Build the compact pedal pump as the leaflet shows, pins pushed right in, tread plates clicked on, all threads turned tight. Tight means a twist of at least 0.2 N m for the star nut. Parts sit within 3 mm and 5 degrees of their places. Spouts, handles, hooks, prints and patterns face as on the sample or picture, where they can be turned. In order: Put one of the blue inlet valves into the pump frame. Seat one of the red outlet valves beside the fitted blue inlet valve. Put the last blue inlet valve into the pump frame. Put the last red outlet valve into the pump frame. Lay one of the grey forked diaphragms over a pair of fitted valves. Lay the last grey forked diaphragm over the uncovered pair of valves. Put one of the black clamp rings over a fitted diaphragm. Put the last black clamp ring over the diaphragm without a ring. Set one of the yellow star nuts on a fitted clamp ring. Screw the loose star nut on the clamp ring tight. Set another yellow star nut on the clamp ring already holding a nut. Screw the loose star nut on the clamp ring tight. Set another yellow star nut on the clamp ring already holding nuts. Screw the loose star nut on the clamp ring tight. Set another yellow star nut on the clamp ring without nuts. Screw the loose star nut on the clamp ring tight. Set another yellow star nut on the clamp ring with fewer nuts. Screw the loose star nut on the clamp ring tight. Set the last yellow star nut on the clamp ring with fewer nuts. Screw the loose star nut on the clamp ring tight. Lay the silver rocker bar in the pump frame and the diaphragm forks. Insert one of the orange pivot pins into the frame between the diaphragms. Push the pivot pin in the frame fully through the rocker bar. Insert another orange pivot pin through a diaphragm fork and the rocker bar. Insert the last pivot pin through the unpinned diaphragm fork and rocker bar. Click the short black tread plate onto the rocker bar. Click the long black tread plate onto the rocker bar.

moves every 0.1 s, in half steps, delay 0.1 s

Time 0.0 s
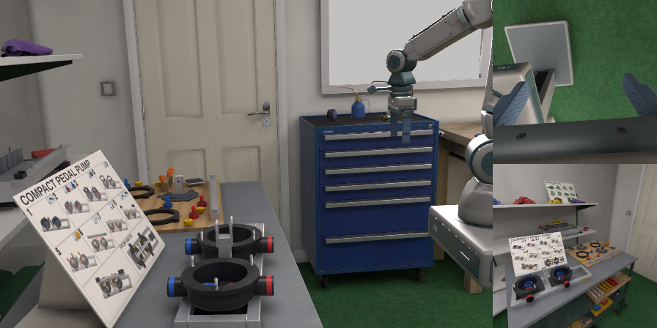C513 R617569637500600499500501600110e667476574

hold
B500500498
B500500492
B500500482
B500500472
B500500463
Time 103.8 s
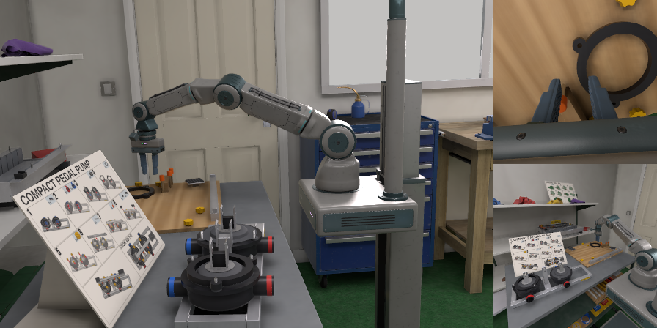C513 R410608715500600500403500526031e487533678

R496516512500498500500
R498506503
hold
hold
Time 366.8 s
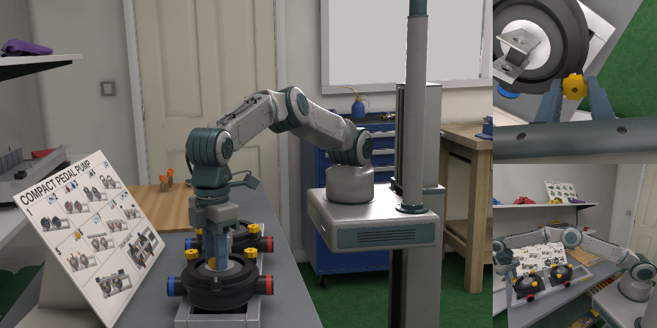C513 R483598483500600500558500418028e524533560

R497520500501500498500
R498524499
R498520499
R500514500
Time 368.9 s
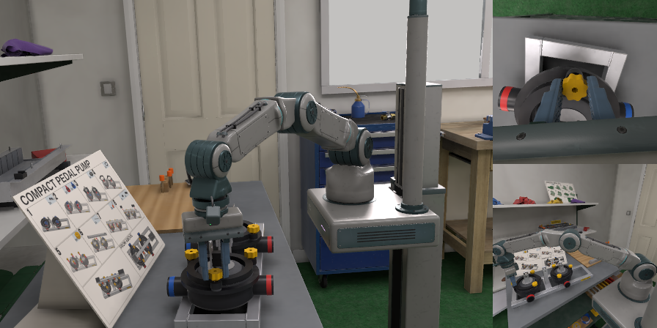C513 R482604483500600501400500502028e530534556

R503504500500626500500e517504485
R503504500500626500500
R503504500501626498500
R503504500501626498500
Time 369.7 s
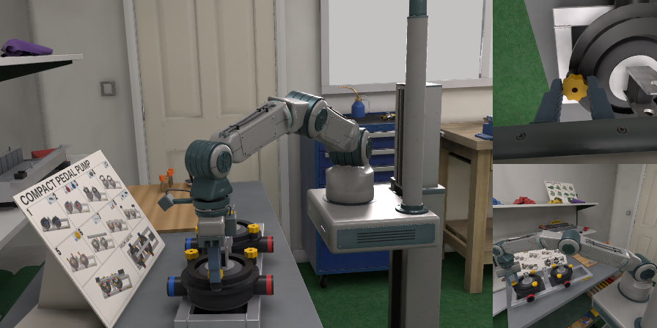C513 R482604483500600501522499597028e535536552

R503502500500624500500
R503502500502626501500
R503502500503626500500
R504502501501626498500
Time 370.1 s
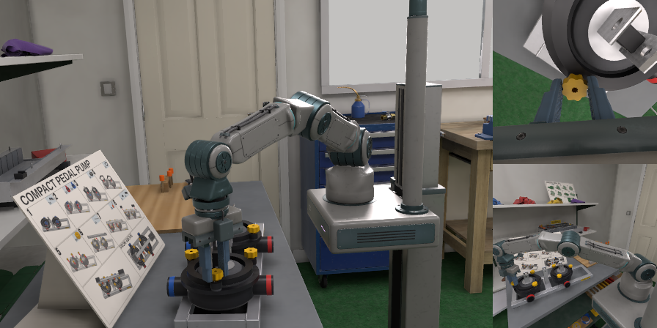C513 R482604483500600501590499545028e537537551

R506502499500626500500
R506502499503618500500
R506502499501576498500
hold
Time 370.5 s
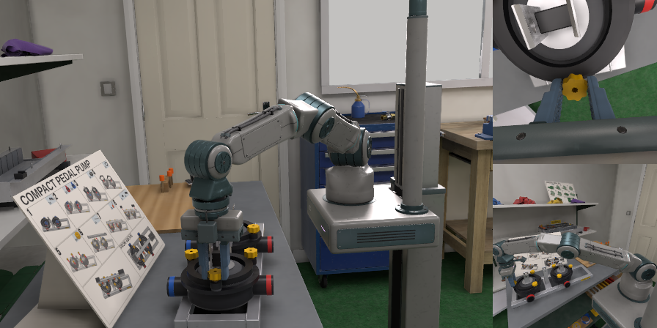C513 R482604483500600501593500463028e538538550

hold
R506502499500500500500
hold
hold
R504502501501498498510
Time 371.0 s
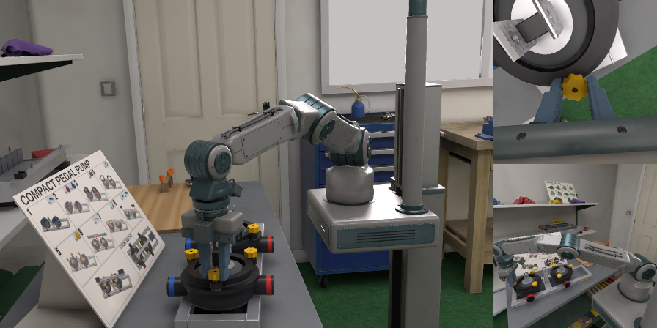C513 R482604483500600501591500458028e539538550

R504502501501498498505
R500500500500492500500
R499500502500454500500
R501498498498410499500e499496502
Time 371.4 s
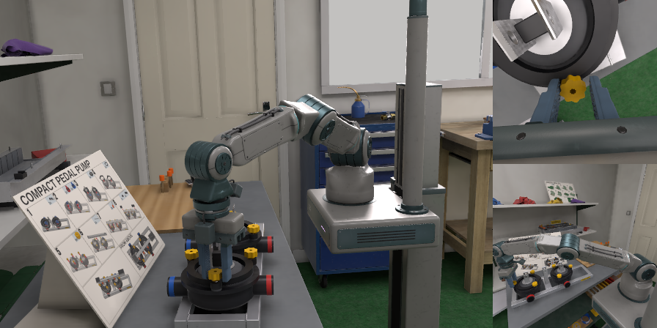C513 R482605483501600501595500469033e538538550

R501498498498386499500
R501498498498380499500
R500500500498380499500
R500500500498382499500
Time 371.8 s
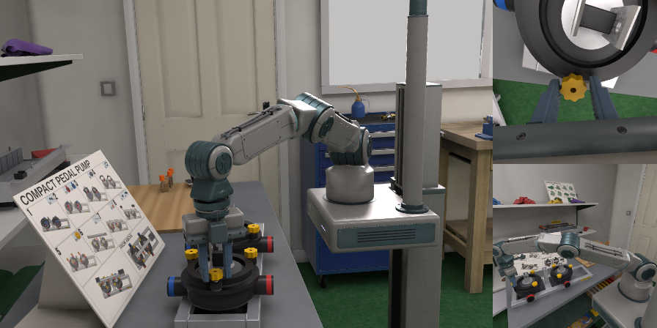C513 R482605483501600501587499549033e537537551

R499500502500382500500
R499498502500382500500
R500498500498382499500
R499498502498382499500
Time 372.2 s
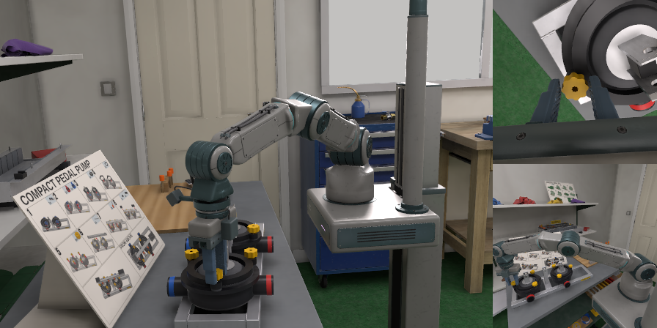C513 R482605483501600501522499598033e535535552

R499498502500380500500
R500498500500380500500
R500500500500382500500
R499500502500382500500
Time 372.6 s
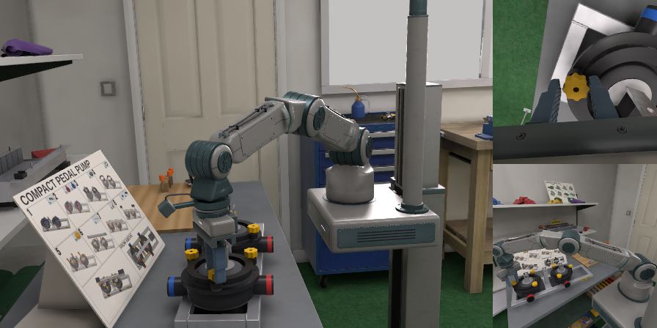C513 R482604483501600501441500581033e532535554

R499500502500382500500
R499500502500382500500
R499498502500382500500
R499498502501382498500
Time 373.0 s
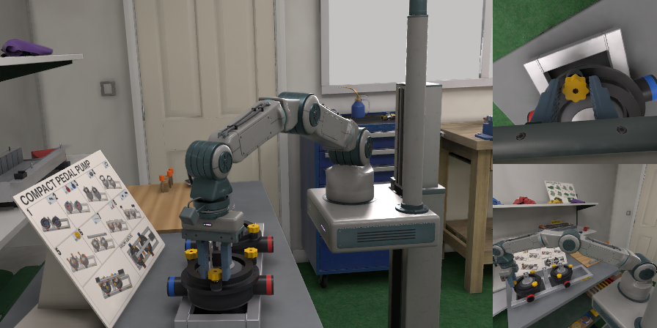C513 R482604483500600501401500511033e530534556

R500500500501380498500
R500502500498380499500
R499500502498382499500
R499496502500382500500
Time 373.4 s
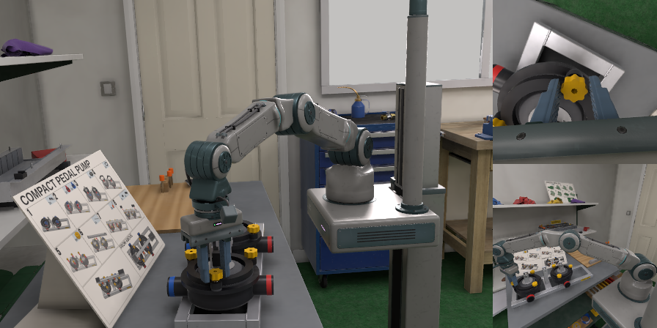C513 R482604483501600501426501433033e527535557

R500500500500382500500
R500500500498382499500
R499500502498382499500
R499498502500382500500
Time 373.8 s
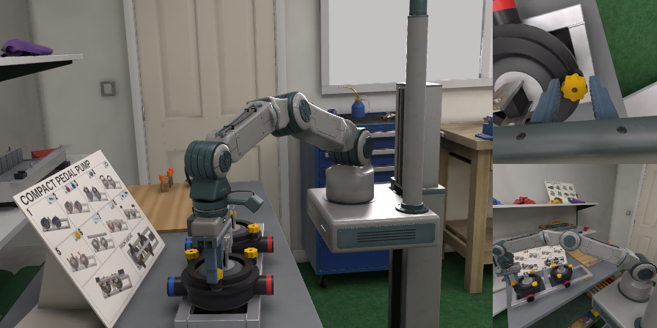C513 R482604483501600501501501400033e525536559

R500498500500380500500
R500498500500388500500
R499500502498428499500
R502500501500472500467
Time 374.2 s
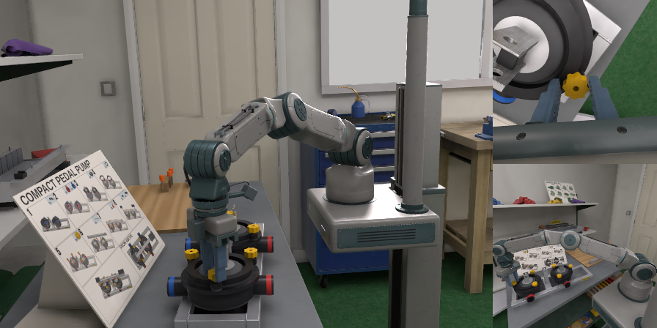C513 R482604483501600501567500426033e523536560

R500500500500496500500
Re507500498
hold
R499500502500508500500
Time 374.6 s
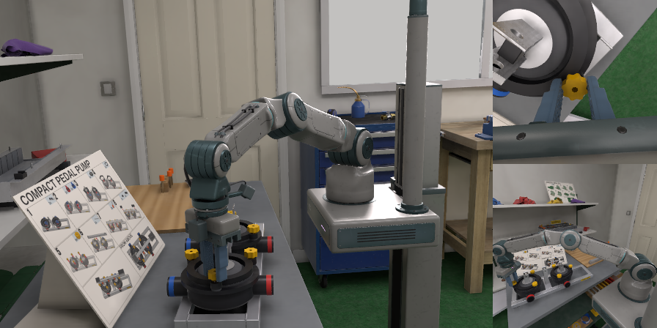C513 R482604483501600501569500427028e523536559

R499500502500548500500
R499500502500590500500
R500500500502614501500
R500500500502618501500
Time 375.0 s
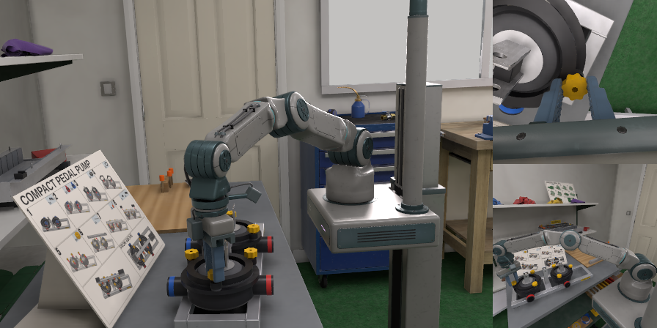C513 R482604483501600501523501403028e525536559

R500500500500618500500
R500500500502618501500
R500500500502620501500
R500500500502620501500
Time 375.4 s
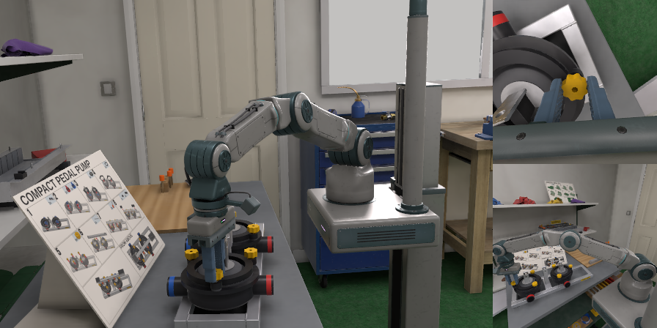C513 R482604483501600500443501418028e527535558

R500500500502618501500
R500500500502618501500
R500500500502618501500
R500500500503618500500
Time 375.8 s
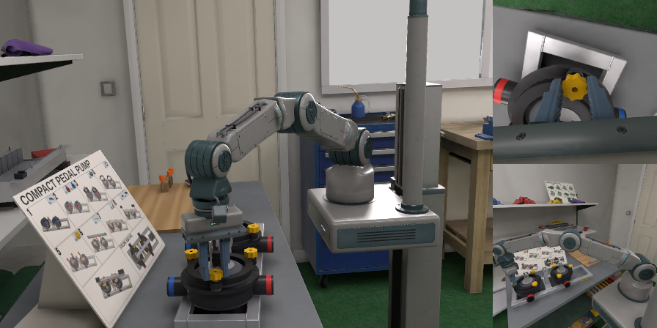C513 R482604483500600500401501488028e529534556

R500500500501620498500
R500500500500620500500
R500500500500618500500
R500500500500618500500
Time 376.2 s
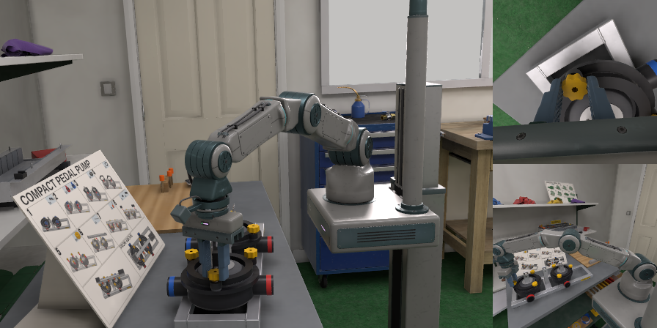C513 R482604483501600501425500566028e531534555

R500500500500618500500
R500500500500618500500
R500500500502620501500e515508487
R500500500502620501500
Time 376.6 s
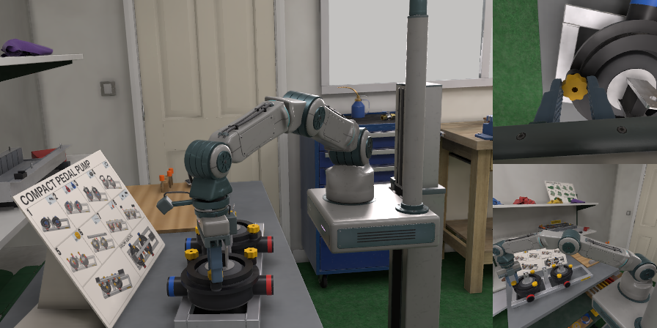C513 R482604483501600501500499600028e534535553

R500500500500618500500
R500500500502618501500
R500500500502618501500
R502500501502620501500
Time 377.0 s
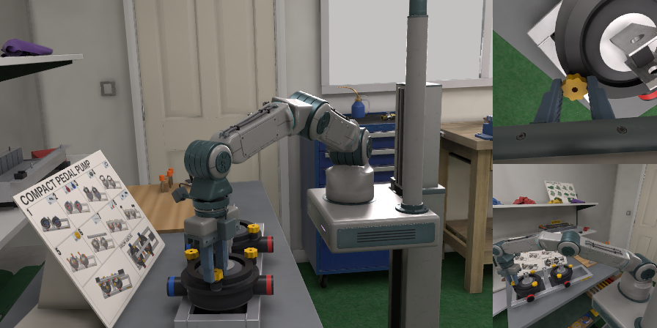C513 R482604483501600500574499567028e536536551

R502500501502620501500
R502500501501618498500
R502500501501618498500
R502500501503610500500
